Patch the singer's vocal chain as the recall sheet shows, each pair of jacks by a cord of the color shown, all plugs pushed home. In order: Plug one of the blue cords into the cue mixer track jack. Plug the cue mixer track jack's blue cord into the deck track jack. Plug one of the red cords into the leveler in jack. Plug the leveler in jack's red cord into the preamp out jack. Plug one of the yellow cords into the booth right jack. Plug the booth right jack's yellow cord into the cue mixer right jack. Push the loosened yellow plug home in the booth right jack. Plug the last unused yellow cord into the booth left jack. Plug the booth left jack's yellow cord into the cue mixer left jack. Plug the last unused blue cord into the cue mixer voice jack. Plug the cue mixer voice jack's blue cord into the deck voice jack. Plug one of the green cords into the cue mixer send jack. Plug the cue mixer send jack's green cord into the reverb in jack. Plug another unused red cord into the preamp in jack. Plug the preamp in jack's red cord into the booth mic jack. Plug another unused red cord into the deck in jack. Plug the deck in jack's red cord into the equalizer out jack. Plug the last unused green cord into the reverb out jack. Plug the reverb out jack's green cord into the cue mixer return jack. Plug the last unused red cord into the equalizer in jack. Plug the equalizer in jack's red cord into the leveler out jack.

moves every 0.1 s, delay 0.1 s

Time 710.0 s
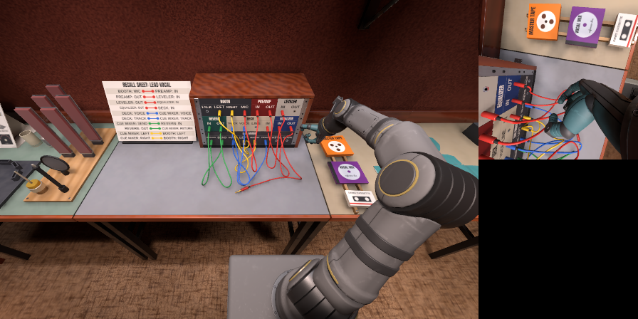C549 R559616381434543562546588487014t514521591i514558592m505537563e563555280 E500549

R502482479
R501489488
R501495494
hold
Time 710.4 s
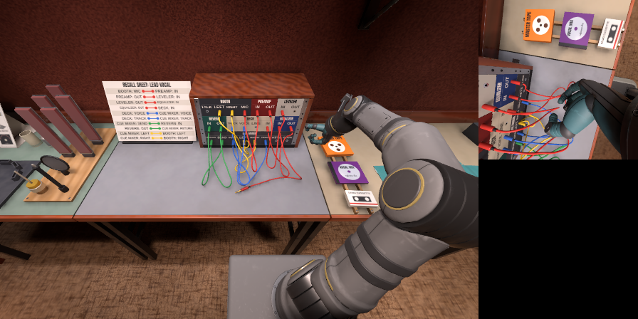C549 R559611374434543562546588487014t514521591i514558592m505537563e558550273 E500549

hold
hold
R500498494500498499500
R501496487499495498500
R501493475498489495500
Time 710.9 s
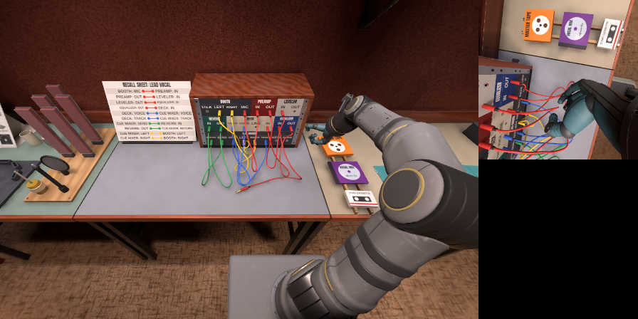C549 R559611374434543561546588487014t514521591i514558592m505537563e558550272 E500549

R501491465497483493500
R502489458496478490500
R502490454496474489500
R501493455497472487500
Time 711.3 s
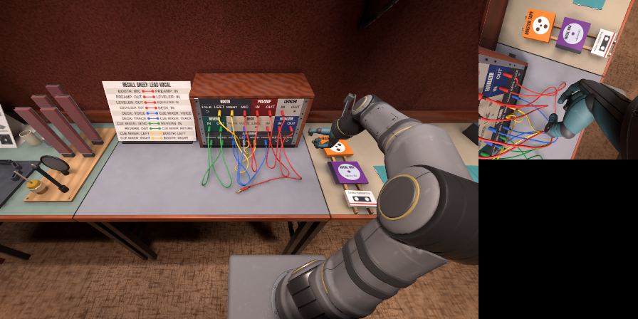C549 R559608363429549550553584493014t514521591i514558592m505537563e552547267 E500549

R498498457498470487500
R495506462499470486500
R492513467500470487500
R489521475501470487500
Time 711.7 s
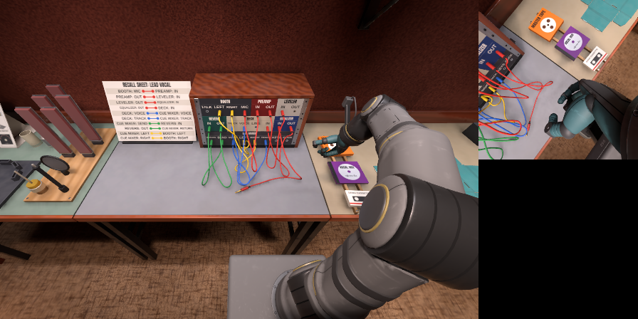C549 R559607348425561525565575510014t514521591i514558592m505537563e542545263 E500549

R487526483502471487500
R486530490503471487500
R486531495504471487500
R486532499505471487500
